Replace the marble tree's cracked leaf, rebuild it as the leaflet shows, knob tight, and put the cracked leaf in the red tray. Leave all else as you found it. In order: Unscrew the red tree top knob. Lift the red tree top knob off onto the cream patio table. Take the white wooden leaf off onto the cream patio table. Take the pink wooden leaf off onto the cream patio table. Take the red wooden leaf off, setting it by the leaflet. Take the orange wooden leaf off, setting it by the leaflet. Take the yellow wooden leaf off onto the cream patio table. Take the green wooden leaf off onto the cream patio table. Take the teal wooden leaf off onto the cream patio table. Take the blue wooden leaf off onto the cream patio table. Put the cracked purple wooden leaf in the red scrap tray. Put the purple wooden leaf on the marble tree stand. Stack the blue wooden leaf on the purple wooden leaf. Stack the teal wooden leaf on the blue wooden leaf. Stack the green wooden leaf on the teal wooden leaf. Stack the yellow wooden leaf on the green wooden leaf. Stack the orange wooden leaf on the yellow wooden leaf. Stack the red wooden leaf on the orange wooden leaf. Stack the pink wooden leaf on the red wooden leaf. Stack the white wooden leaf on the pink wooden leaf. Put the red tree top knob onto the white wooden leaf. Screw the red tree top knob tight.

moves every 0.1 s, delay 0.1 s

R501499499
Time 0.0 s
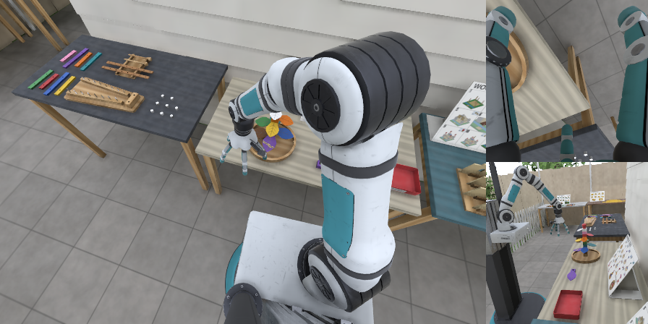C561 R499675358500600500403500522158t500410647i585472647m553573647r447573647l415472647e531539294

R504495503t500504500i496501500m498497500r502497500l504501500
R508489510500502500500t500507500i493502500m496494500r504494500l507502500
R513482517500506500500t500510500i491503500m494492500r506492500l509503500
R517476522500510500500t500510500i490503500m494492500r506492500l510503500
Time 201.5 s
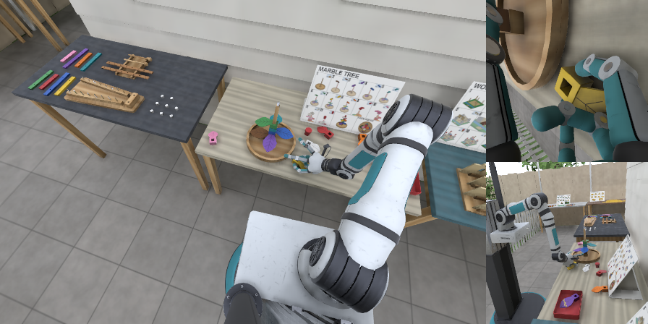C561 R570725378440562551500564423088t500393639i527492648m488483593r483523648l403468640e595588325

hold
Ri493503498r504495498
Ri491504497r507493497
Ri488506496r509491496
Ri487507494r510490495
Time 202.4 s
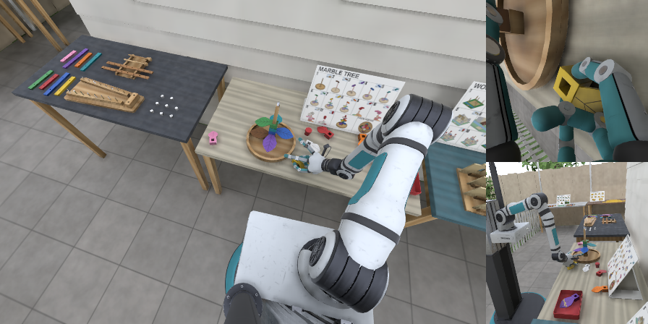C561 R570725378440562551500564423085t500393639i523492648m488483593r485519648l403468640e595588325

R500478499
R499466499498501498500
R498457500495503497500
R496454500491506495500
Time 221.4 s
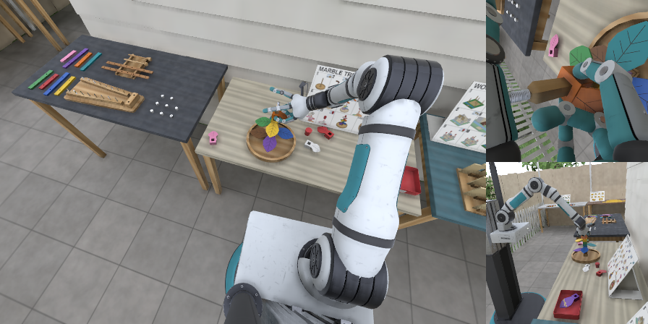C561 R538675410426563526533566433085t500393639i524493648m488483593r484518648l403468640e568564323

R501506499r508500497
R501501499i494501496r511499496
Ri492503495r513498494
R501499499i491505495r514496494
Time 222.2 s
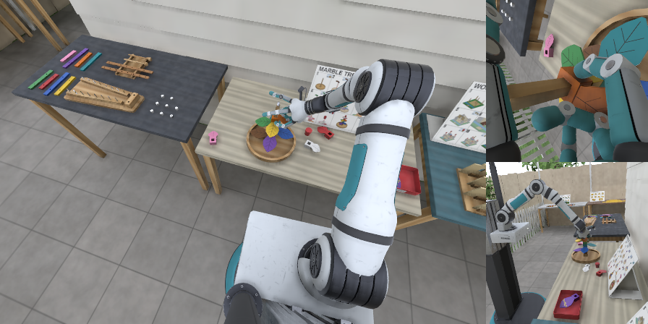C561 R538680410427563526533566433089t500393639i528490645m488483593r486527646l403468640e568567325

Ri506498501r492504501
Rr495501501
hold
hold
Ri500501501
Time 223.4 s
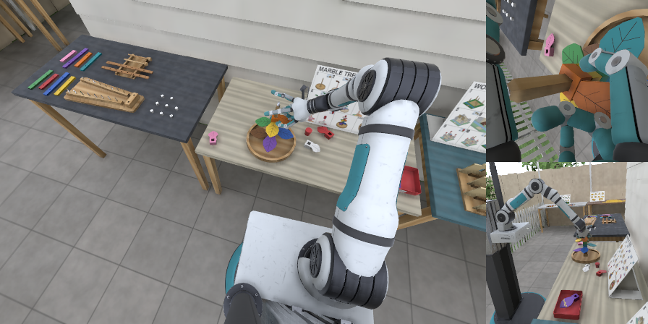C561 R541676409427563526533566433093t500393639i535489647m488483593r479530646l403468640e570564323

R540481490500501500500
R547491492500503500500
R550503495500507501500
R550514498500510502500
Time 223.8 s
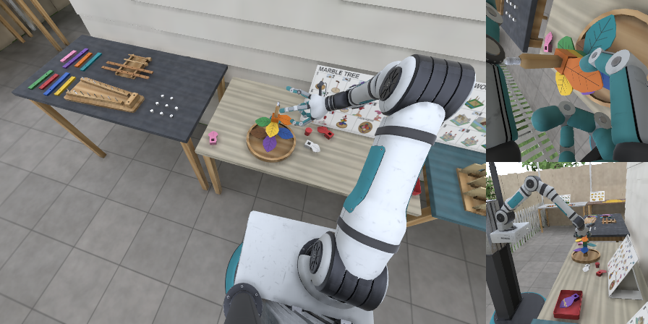C561 R558669406427563528531567432093t500393639i535489647m488483593r479530646l403468640e577561318

R549520499500511502500
R548522500500512502500
R547524501500512502500
R546526502500512502500
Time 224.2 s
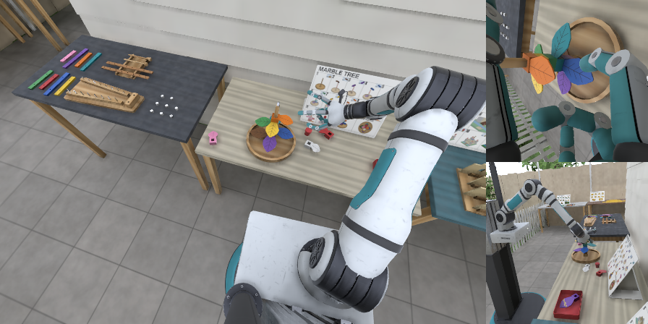C561 R579677406431561539518567428093t500393639i535489647m488483593r479530646l403468640e587567318

R545528502500512501500
R544529502500513501500
R543529503500513501500
R542531504500512502500
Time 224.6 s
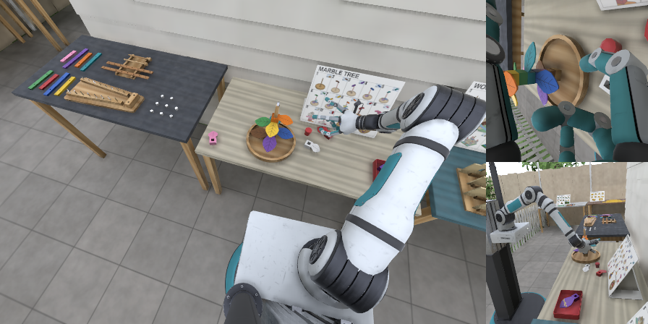C561 R599689408437559551503567426093t500393639i535489647m488483593r479530646l403468640e598578318

R540533505500512502500
R537534506500512501500
R530531507500510500500
R522528508500507500500
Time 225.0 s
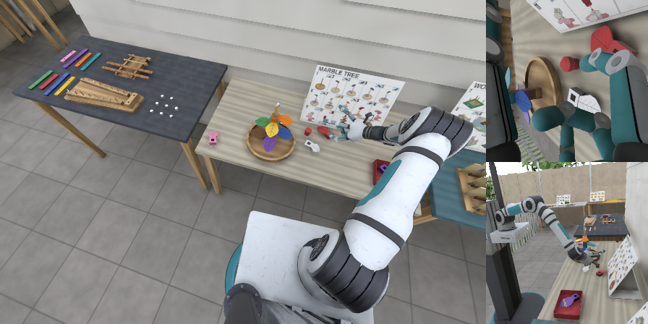C561 R616704411445557561488566426093t500393639i535489647m488483593r479530646l403468640e606593318

R512523508500504500500
R504517507
R500508504
hold
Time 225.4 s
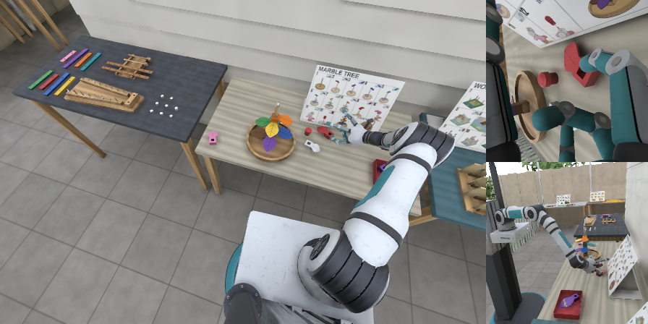C561 R623714414449557564483566427093t500393639i535489647m488483593r479530646l403468640e608606319

R500499499
hold
R499500500
R496505504
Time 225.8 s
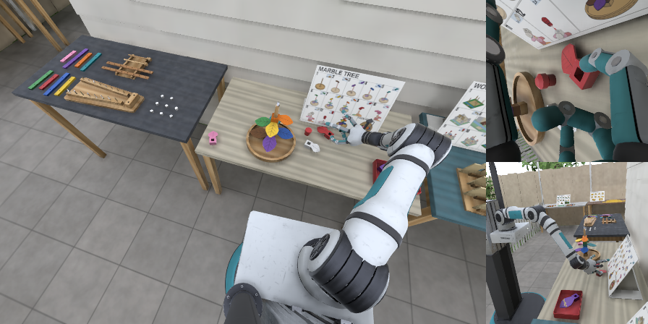C561 R623715415449557564483566427093t500393639i535489647m488483593r479530646l403468640e608607319

R492512508
R491517510500499500500
R492517510
R493515507
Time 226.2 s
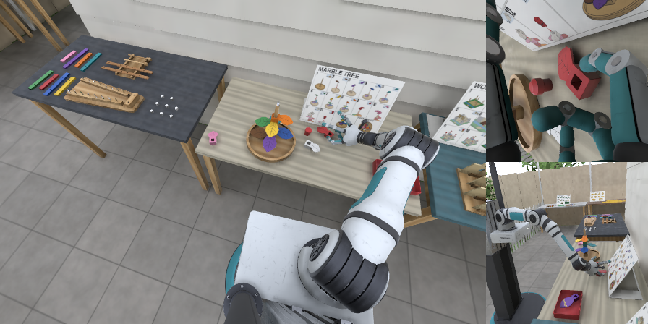C561 R620721418448557564483566427093t500393639i535489647m488483593r479530646l403468640e607612321

R495512505
R497506503
hold
hold
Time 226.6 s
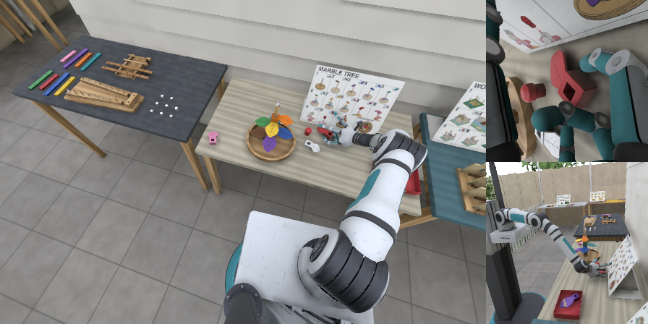C561 R618726420448557564484566427093t500393639i535489647m488483593r479530646l403468640e606619322

hold
R500499499
hold
R499499499
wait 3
Ri492502501r505493502
hold
Ri491503501r505492501
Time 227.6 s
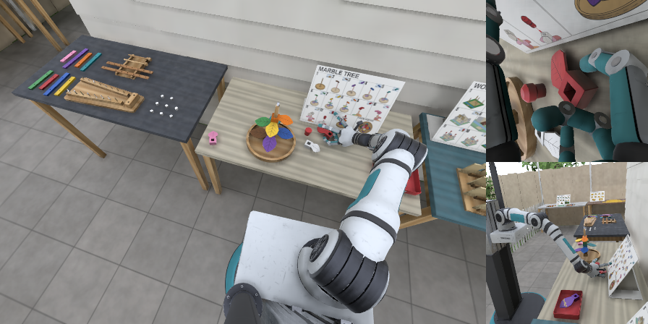C561 R618726420449557564483566427092t500393639i534489647m488483593r479529647l403468640e605619322

Ri491503499r505492499
Rr504494498
hold
Ri493502497r505495497
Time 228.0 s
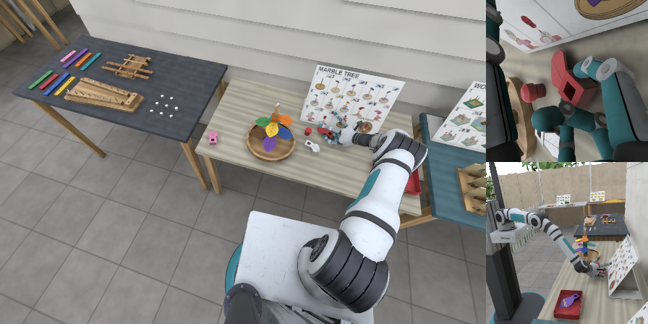C561 R618726420449557564483566427086t500393639i525492648m488483593r484521648l403468640e605619322

Ri491504496r507493496
Ri488505495r508492495
Ri487507494r510490494
Ri486508493r512489493
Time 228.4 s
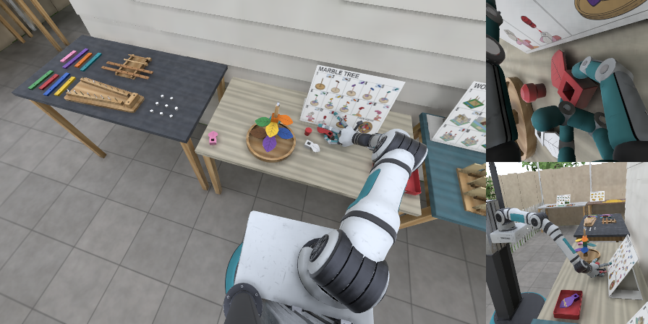C561 R618726420449557564483566427085t500393639i523491647m488483593r485520647l403468640e605619322

Ri485510492r513489492
R499497499
R499489499
R499479499
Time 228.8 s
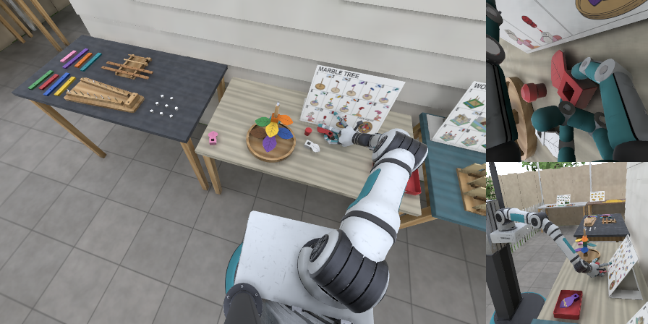C561 R618725420449557564483566427085t500393639i523492647m488483593r485519647l403468640e605618322

R493469498498500500500
R486462498495502500500
R479459498491506500500
R475459497488509499500
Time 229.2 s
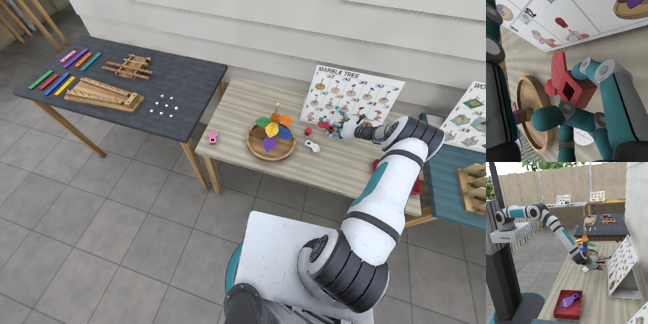C561 R614711420451561562481563424085t500393639i523492647m488483593r485519647l403468640e604604323

R473461497487512498500
R472463497488513497500
R470463496490514496500
R468462496491515495500
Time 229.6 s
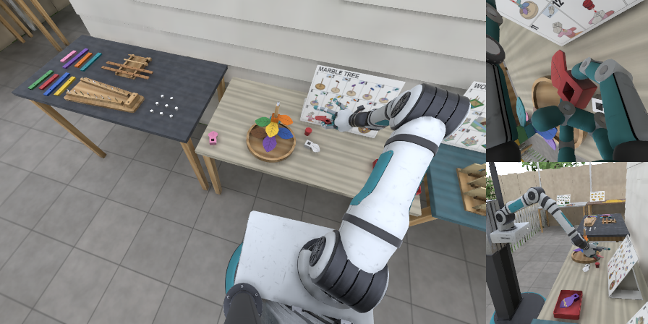C561 R603696419464573559468550419085t500393639i523492647m488483593r485519647l403468640e593578322

R466461496493515494500
R464460496495516494500
R462460495497516494500
R461461494500516494500
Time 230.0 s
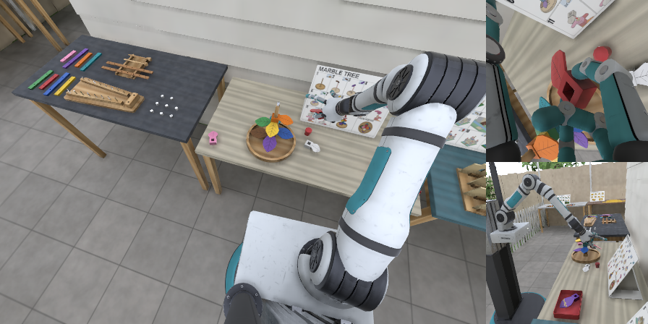C561 R589679417485580558453546424085t500393639i523492647m488483593r485519647l403468640e576558315

R461462494502516494500
R461463494505516495500
R460464494507515496500
R459466493509514497500
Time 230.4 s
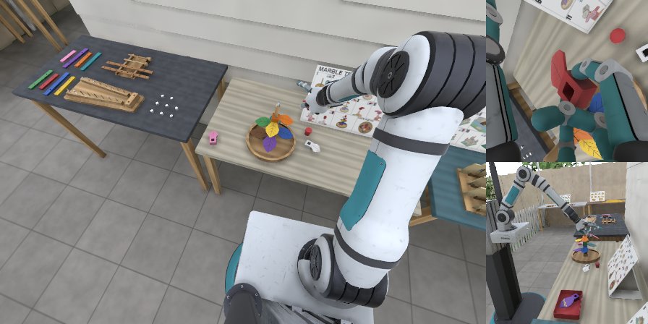C561 R573663415506577563440553440085t500393639i523492647m488483593r485519647l403468640e561544305

R458467494511513498500
R458468494513512499500
R456471494514510500500
R455476494514508501500
